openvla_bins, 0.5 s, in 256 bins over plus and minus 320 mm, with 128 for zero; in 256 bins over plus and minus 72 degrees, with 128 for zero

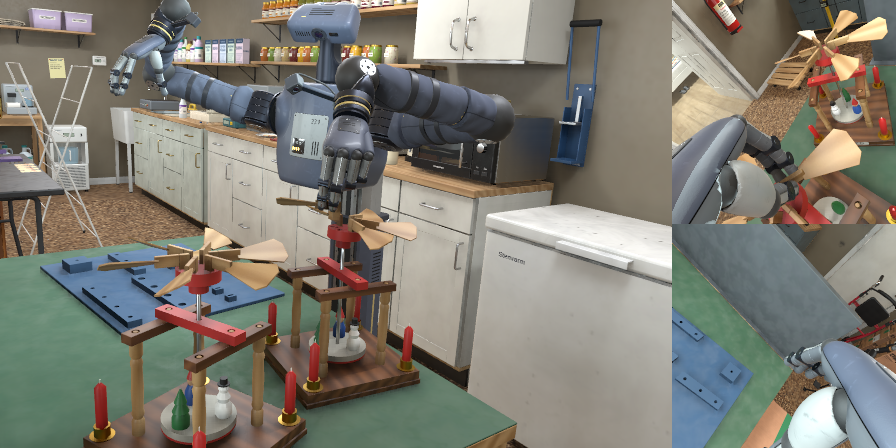R -463 -319 1392, -5 97 24, -66 15 -74, 96, tips 15 -12 123, 21 106 124, 4 106 125, -13 107 122, -28 104 102. L -12 -36 900, -16 97 19, 1 -19 98, 0, tips 15 -40 124, 23 -55 125, 6 -55 125, -10 -43 56, -22 -42 51. Base. Camera 466, 5 -97 -24

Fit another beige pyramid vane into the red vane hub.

128 128 128 128 128 128 255 128 128 128 128 128 128 128 128 128 128 128 128 128 128 128 127 132 129 125 130 128 0 128 128 128 128 128 128 128 128 128 128 128 128 128 128 128 128 128 128
